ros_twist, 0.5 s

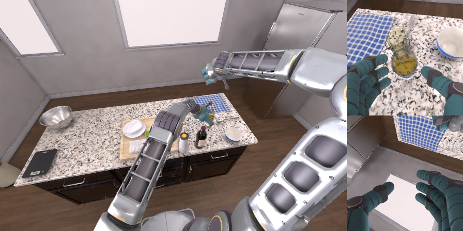R 845 -470 1493, 74 -35 -58, 8 89 -44, 60, tips 0 -45 232, 37 43 234, 0 43 234, -37 43 234. L 831 -488 1049, 22 -63 -75, -97 -24 -8, 89, tips 0 59 232, 37 -58 235, 0 -58 234, -37 -54 234. Camera 57 -20 1972, 68 -13 -72, -19 -98 0

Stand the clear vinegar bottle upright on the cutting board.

right_twist: {linear: {x: 0.000, y: 0.001, z: 0.000}, angular: {x: 0.00, y: 0.00, z: 0.00}}
right_gripper: {position: 0.060}
right_thumb: {thumb_x: 0.000, thumb_y: 0.000, thumb_z: 0.000}
right_index: {index_x: 0.000, index_y: 0.000, index_z: 0.000}
right_middle: {middle_x: 0.000, middle_y: 0.000, middle_z: 0.000}
right_ring: {ring_x: 0.000, ring_y: 0.000, ring_z: 0.000}
left_twist: {linear: {x: 0.000, y: -0.003, z: -0.008}, angular: {x: -0.15, y: 0.00, z: -0.03}}
left_gripper: {position: 0.091}
left_thumb: {thumb_x: 0.000, thumb_y: 0.000, thumb_z: 0.000}
left_index: {index_x: 0.000, index_y: -0.002, index_z: 0.000}
left_middle: {middle_x: 0.000, middle_y: 0.000, middle_z: 0.000}
left_ring: {ring_x: 0.000, ring_y: -0.003, ring_z: 0.000}
